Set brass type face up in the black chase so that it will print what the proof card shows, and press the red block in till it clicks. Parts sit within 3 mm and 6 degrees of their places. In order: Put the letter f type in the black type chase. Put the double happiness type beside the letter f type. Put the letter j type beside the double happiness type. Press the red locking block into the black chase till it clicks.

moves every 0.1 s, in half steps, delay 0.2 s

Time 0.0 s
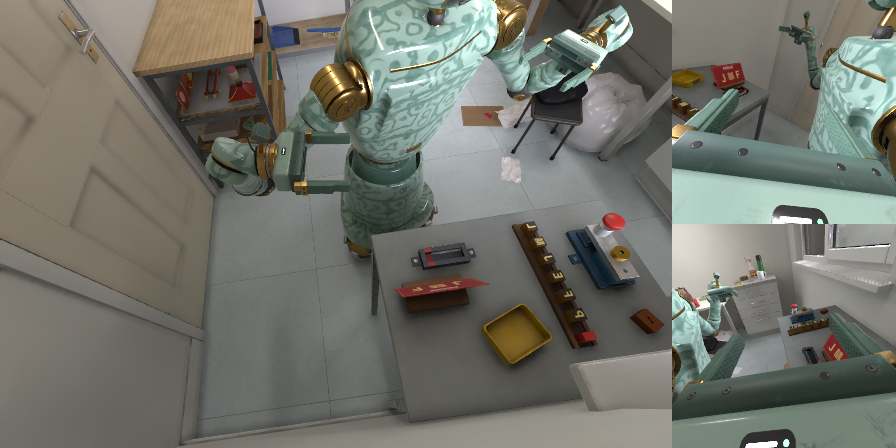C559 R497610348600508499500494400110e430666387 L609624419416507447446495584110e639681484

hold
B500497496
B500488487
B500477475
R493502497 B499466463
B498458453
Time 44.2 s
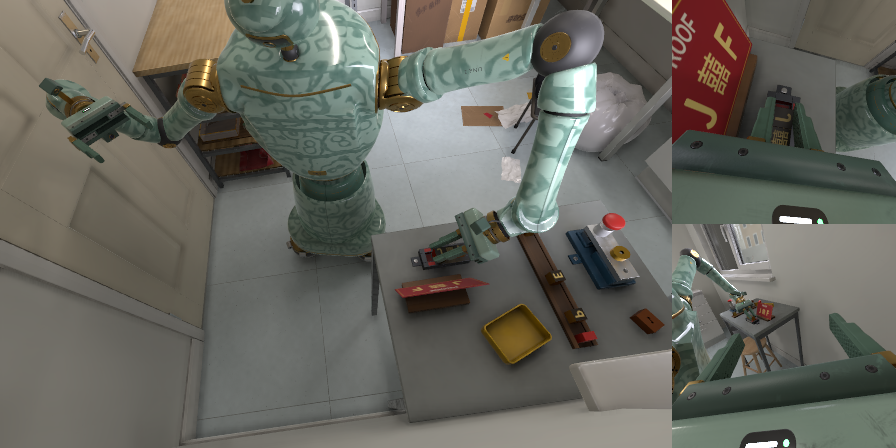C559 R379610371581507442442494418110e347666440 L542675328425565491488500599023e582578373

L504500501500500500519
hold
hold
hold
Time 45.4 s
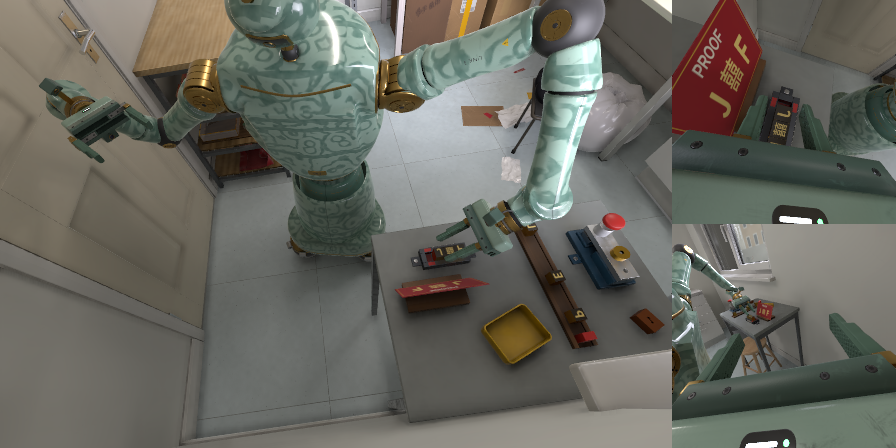C559 R379610371581507442443494418110e347666440 L550666327428566478471500596042e582572380

L602502454502438500500
L601502440502438498500
L595502429501436496500
L589502422501436496500
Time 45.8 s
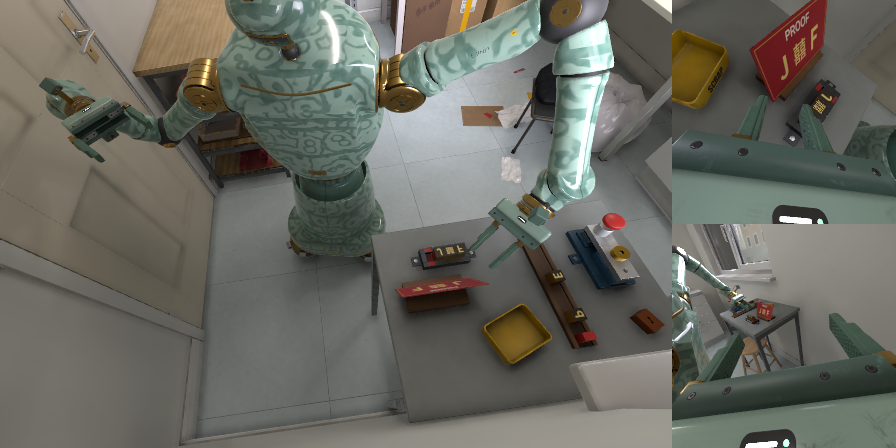C559 R379610371581508442443494418110e347666440 L574666315448566446427499569042e586573387

L588502419502436498500
L587502413502436498500
L587500413502436498500
L585500415502436498500
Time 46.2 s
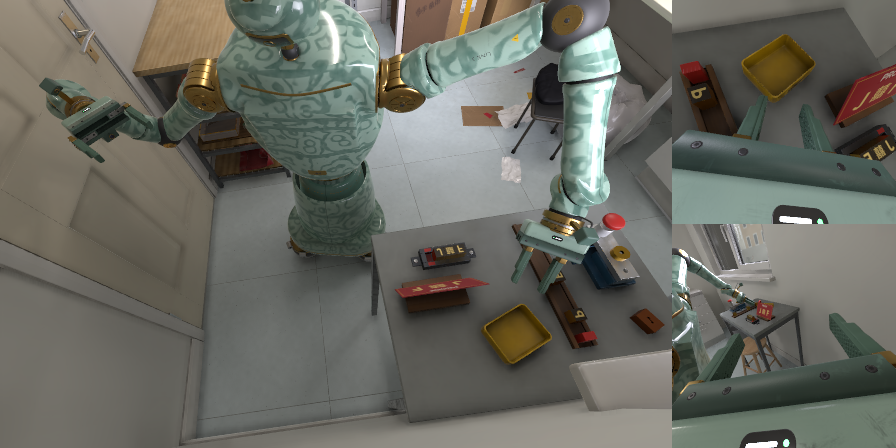C559 R379610371581508442443494418110e347666440 L591666299475567430406499533042e587576384

L581502422501444496500
L576504436502454498500
L563502451500470498500
L545502463500486498500
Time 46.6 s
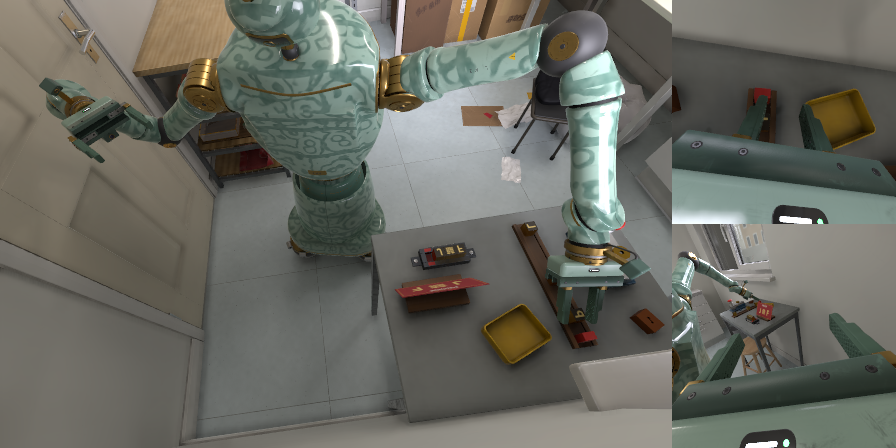C559 R379610371581508442442494418110e347666440 L608667283505569427400499492042e585581373

L528502477500494498500
L512500489
hold
L500500500
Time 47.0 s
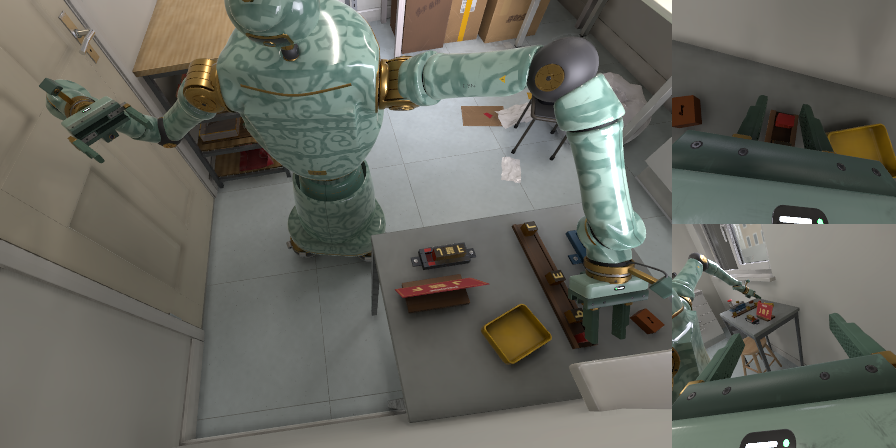C559 R379610370581508442443494418110e347666440 L615668278511568428401500485042e581584366

hold
hold
hold
L493498497
L488500492500502500500
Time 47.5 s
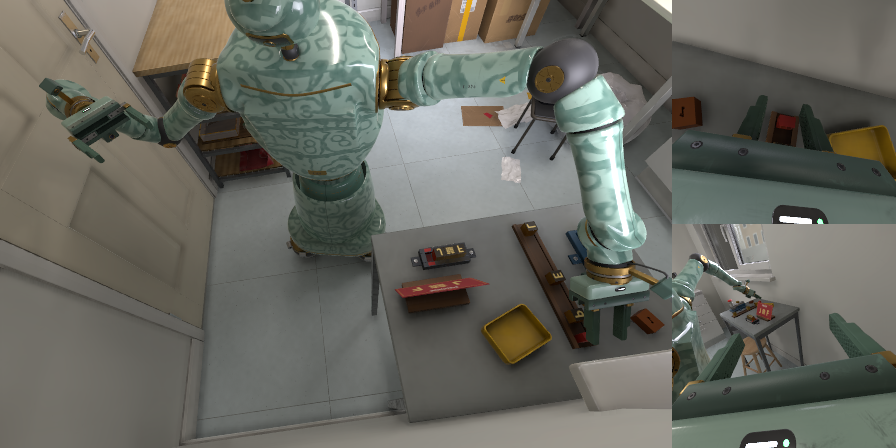C559 R379610371581508442443494418110e347666440 L615668278511568428401500485042e581584366

L488508492
L490518494
L495524497
L498526500
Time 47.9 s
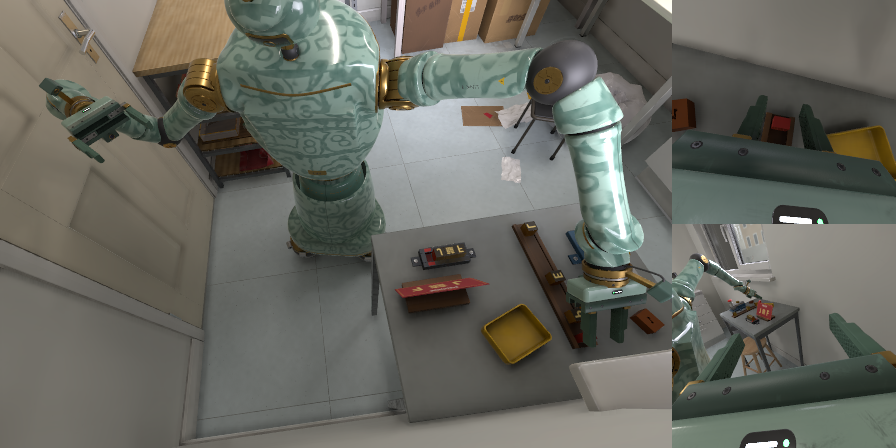C559 R379610371581508442443494418110e347666440 L613669276510568428401500486042e581586365

L500518500
L500512502
hold
hold
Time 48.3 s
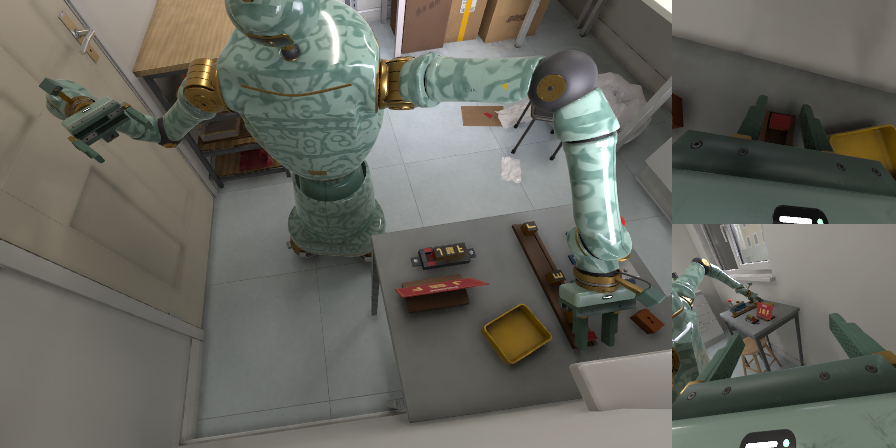C559 R379610371581508442443494418110e347666440 L612674276510568428401500486042e584590365

hold
L500500500500500500471
hold
hold
